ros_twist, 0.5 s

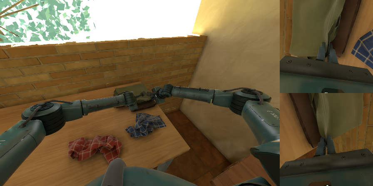R 622 -224 63, 62 17 -77, 76 13 64, 6. L 605 -79 65, 64 -21 -74, -77 -12 -63, 8. Base. Head -12 38. Camera 114 -18 535, 77 -16 -61, -21 -98 0

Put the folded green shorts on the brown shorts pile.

right_twist: {linear: {x: -0.025, y: -0.005, z: 0.000}, angular: {x: 0.00, y: 0.00, z: 0.00}}
right_gripper: {position: 0.036}
left_twist: {linear: {x: -0.025, y: -0.006, z: -0.002}, angular: {x: 0.00, y: -0.01, z: 0.00}}
left_gripper: {position: 0.037}
cmd_vel: {linear: {x: 0.000, y: 0.000}, angular: {z: 0.000}}
head: {pan: 0.00, tilt: 0.00}
